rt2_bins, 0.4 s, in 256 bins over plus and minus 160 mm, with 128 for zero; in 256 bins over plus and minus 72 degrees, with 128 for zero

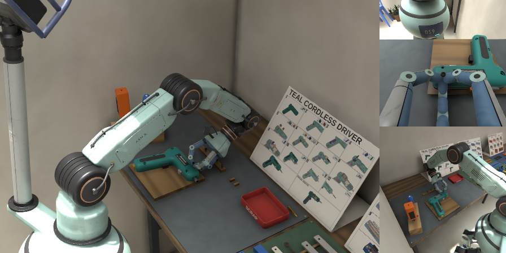R 390 -59 49, -79 30 -54, 56 72 -42, 1, tips 0 -8 133, 8 5 132, -6 4 132. Base. Camera -714 -932 1263, 63 50 -59, 63 -78 0

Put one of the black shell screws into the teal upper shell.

0 131 127 127 128 128 128 255 128 128 128 128 128 128 128 128 128 128 128 128
